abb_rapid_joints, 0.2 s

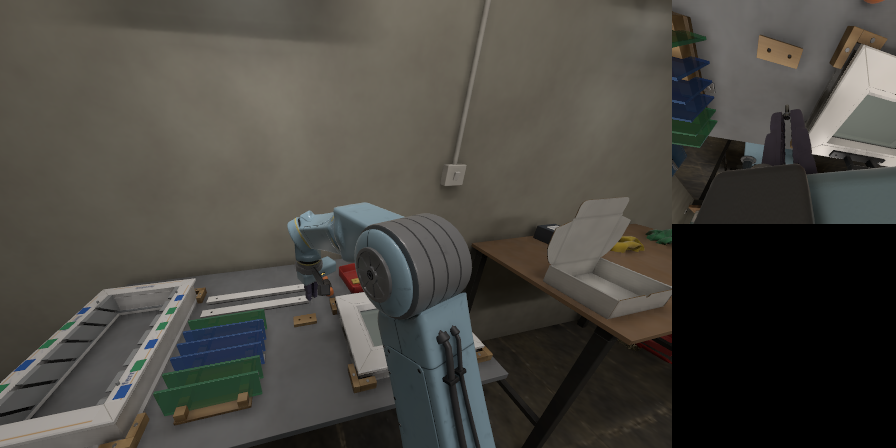R joints -14 19 2 95 -22 78 -34, 524 128 134, 1 1 -100, 47 -88 0, 7. Torso joints 354. Camera 30 165 558, 90 -20 -40, -22 -98 0
MoveAbsJ [-13.8,18.6,2.0,94.6,-22.3,78.0,-34.1], vmax, fine, tool0;
g_MoveTo 7.0;
Set_torso [354.3];

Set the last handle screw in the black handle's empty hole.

MoveAbsJ [-7.6,13.0,4.8,102.7,-22.1,75.4,-56.8], vmax, fine, tool0;
g_MoveTo 0.0;
